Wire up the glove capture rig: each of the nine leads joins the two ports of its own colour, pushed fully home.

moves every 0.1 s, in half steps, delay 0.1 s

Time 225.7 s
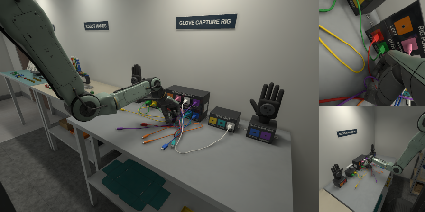C524 R520614452527590466556514582007t522537628i524574630m508552589r486548579e431558384

Rt500501500i500500501
Rt500503501i500498501m500500502r500500502
R500504500t500504500i500496500
Rt500504500i500495500
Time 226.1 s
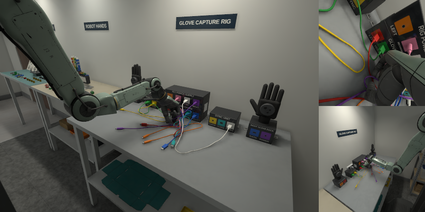C524 R520614452527590466556514582006t522538629i524574630m508552589r486548580e430558384

Rt500504500i501495500
Ri501495500
Rt500503500i501495500
Rt500503500i500495500
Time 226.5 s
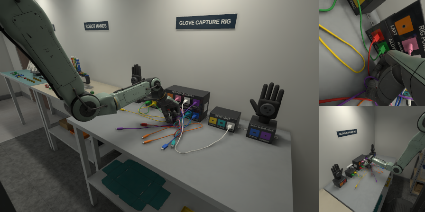C524 R520615452527590466556514582000t522543629i525568630m508552590r486548580e430558384

Rt500504500i500495500
Rt500504500i500495500
Rt500504500i501495499
R499500499t500505500
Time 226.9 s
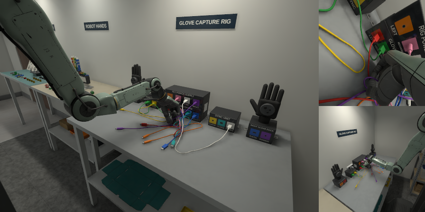C524 R520615452527590466556514582000t522547629i525563631m508552590r486548580e430558384

R497498500t500501499i500499499
R494492503t501505497i501494497m500500498r500500498
R490488504t501509494i502490494m500499496r500500496
R484482509t502512493i503488492
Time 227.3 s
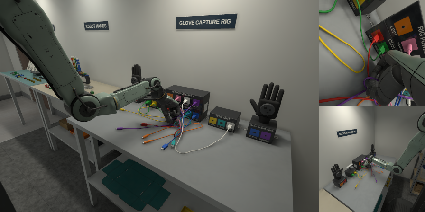C524 R519614452526590466556514581000t522547629i525563631m508552589r486548580e430558384

R478478512501500501500i502489493m500500496r500500496
R471478515m500500496r500500497
R462478518503500500500t502510495m500500496r500500497
R458478522504500502500m500500496r500501497
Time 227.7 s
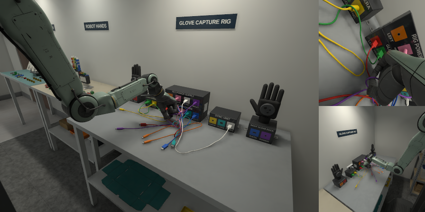C524 R514610454526591467556514582000t522549628i525561630m508552584r486548575e428559384

R455478522504500502500m500500496r500501497
R455480522504500502500m500500496r500501497
R453480523504500502500m500500497r500501497
R452480524504500502500m500501498r500501497
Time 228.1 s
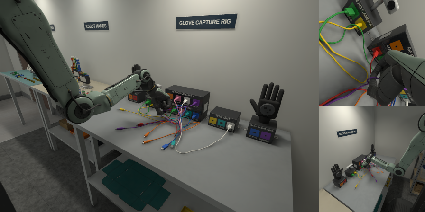C524 R505605459525592470556511582000t521549628i525561630m508552579r486549571e424560382

R449482524503500503500m500501498
R446486524503500503500m500502498r500501498
R445490523503500503500r500501499
R448494520501498501500t505509495r500501499
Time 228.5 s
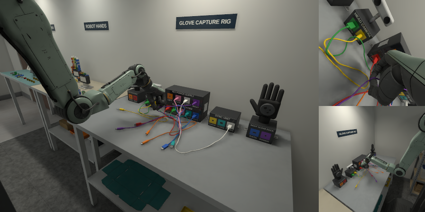C524 R498600463524593473557509581000t519550628i525563631m508553576r486551568e423560383

R454498518
Ri503487492
Rt511509496
hold
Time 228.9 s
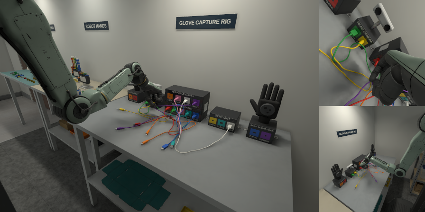C524 R493598465523594474557509582000t511555626i527554626m508554576r486552567e421560383

Rt512507497
R478504506i500499500
hold
hold
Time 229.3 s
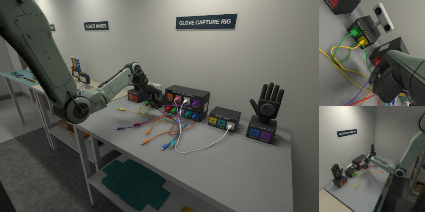C524 R493598465523594474557509581000t512559626i528550624m508554575r486552567e421560383

hold
hold
hold
R486500505
R494496503500496497500
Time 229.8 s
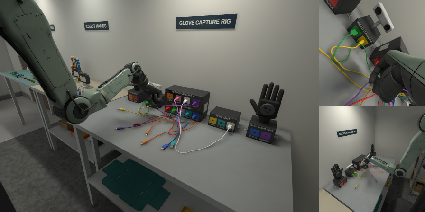C524 R493598465523594474558509581000t512560626i527550625m508554575r486552567e421560383

R500488500
R506478497501494499500
R506464497503494500500
R500452497505496503500
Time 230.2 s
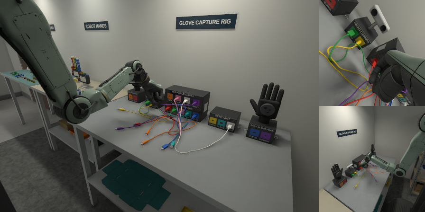C524 R495594465523594476556507583000t514559626i528550624m508554575r486552567e422560383

R500446497507498505500
R502444496507500505500
R506442495507500505500
R512444495507498505500
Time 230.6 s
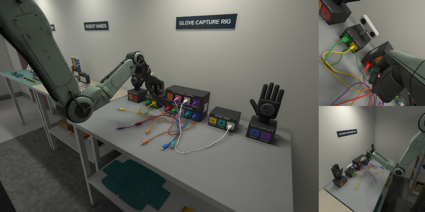C524 R496583464520596481555505583000t514559626i528549624m508554575r486552567e424560383

R516446491507498505500
R519448491507498505500
R520448493507500505500
R519450491505500503500t508492503i498514507m500499503r500499503
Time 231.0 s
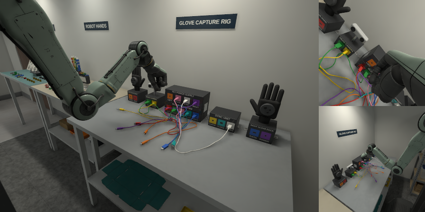C524 R499571462517598487554502584000t514559626i528549624m508554575r486552567e428558386

R515458492504500502500m500499507r500498506
R510472493504500502500m500499509r500498508
R507486496m500499509r500498508
Rt507492502m500500506r500499506
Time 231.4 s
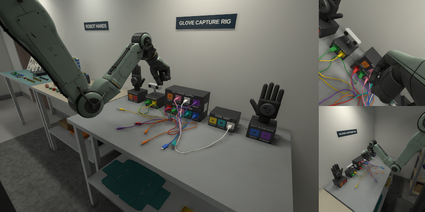C524 R502563461516598491554499584000t514557626i528551623m508553583r486549574e433557388

Ri499513507m500500504
Rt506492503r500500502
Rt506492503i500514508m500500502
Rt505491503r500500501
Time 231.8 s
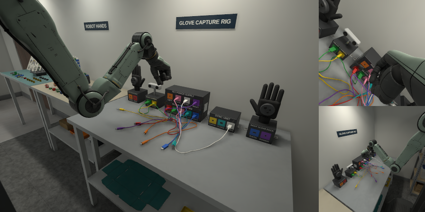C524 R502563461516598491554500584000t514557625i527551623m508552588r486548579e433556388

Ri501514507
Rt504491503i501514507
Rt504491503i502514507
hold
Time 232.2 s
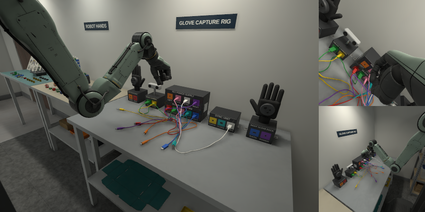C524 R502563461516598491554500584000t514556625i527554623m508552589r486548579e433556388

Rt503490503i502513507
Rt502498500i501503501m500500499r500500499
R505500493501504501500t501500500i500499500
R517504482503514506500t502496500i499502500
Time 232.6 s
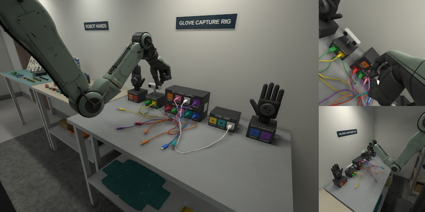C524 R502563461516598491554499584000t518547628i529566630m508552589r486548579e433556388

R536508465508530512500t502490501i498509501m500500501r500500501
R557514444515548516500t502489501i498511501
R572520425520564517500i498508500
R584524414526576517500t501497500
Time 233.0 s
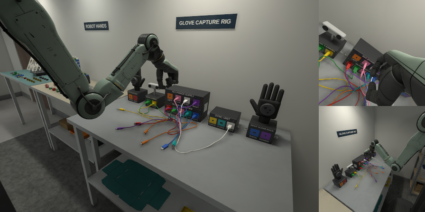C524 R511565451504600496576500566007t520538629i527575631m508552589r486548580e435557385

R588532415528584513500t501500500i499501500
R586540422528586507500i498500500
R578548438524582503500
R571554453519578497500t501501500i498499500
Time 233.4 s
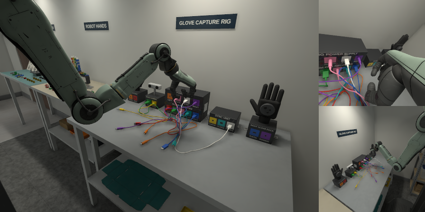C524 R530573435498598518600500508009t521537629i525576631m508552590r486548580e436558379

R564558467516572494500
R553564482513562491500i499499500
R544572498509554492500
R530576516505540493500
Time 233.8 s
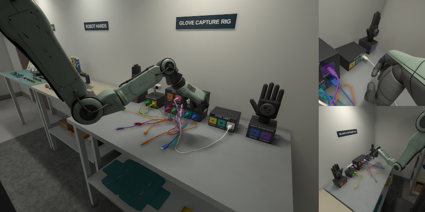C524 R544587429513595527591500458008t522537629i524576631m508552590r486548580e436558378

R518574526503524495500
R510566526502514496500
R506552522502510496500
R504536513
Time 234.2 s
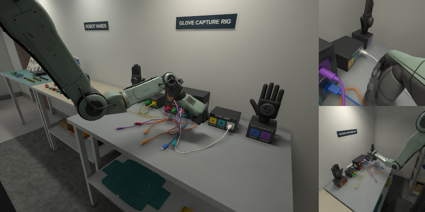C524 R548602433520594527582498443008t522537629i524575631m508552590r486548580e439556383

R501522504
R499508501500500500500
hold
hold
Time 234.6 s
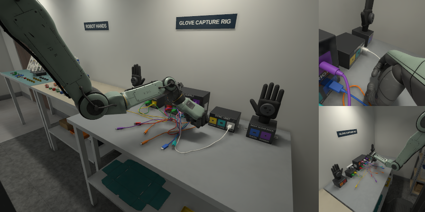C524 R549606434521594527581498441008t522537629i524575631m508552590r486548580e439556384

R501500501t500499500
R505506503t500502500i500498500
R510512505t500502499i500497499m500500499r500500499
R515520511t500501500i500499500m499500500r500499500
R519526515t500500499i500498499r500499500
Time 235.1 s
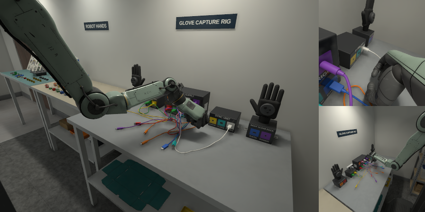C524 R550607435521594527581498442006t522538629i524574630m508552589r486548580e440555384

R516530518t501504498i501495498m500500498r500500498
R509528519t500499500i500500501m500500501r500501500
R498520518t501503499i501497499m500500499r500501499
R488514516t500499501i500502501m500500501r500500501
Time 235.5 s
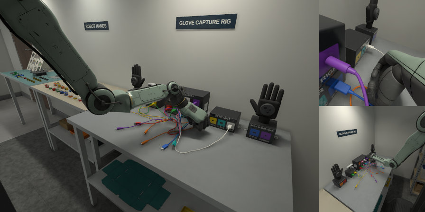C524 R553614439521594527581498442002t522541627i524571629m508552588r486548578e444553388

R485510513t500500501m500500501r500500501
R488510511i499502501
R493508507t499498502
R496506504
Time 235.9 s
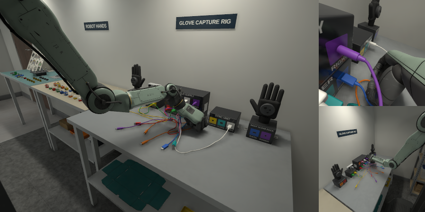C524 R551616442521594527581498441003t523540628i524573630m508552590r486549580e444553389

hold
hold
hold
Rt500504500i501497500
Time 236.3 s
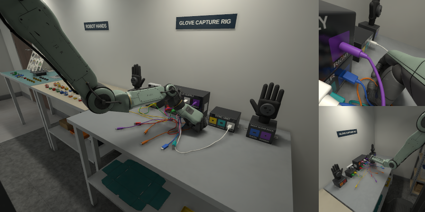C524 R550617442521594527581498442003t522540629i524573631m508552590r486549580e443553389

Rt500505500i501495500
Rt500505500
R500502500t500504500i500495500
Ri500495500
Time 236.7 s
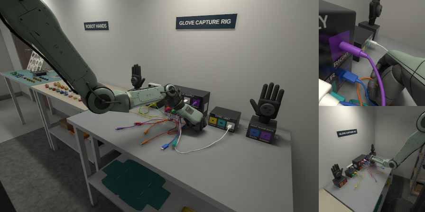C524 R550617442521594527581498442000t522544629i525569631m508552590r486549580e443553389

Rt500503500i500495500
Rt500504500i501495500
Ri501494499
Rt500505499i501494498
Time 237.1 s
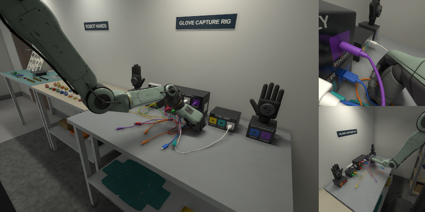C524 R550617442521594527581498442000t522546629i525565632m508552590r486549580e443553389

Rt500503498i500496497m500500499
Rt501506497i501494496m500500497r500500497
Rt501508495i502491494m500500496r500500496
Rt501509496m500500496
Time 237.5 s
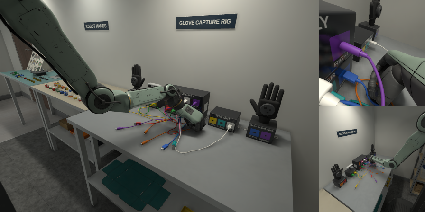C524 R550617442521594527581498442000t522546629i525564631m508552589r486549579e443553389

Ri502492495m500500496r500500497
Rm500500496r500500497
Rm500500496r500500497
Rm500500496r500501497
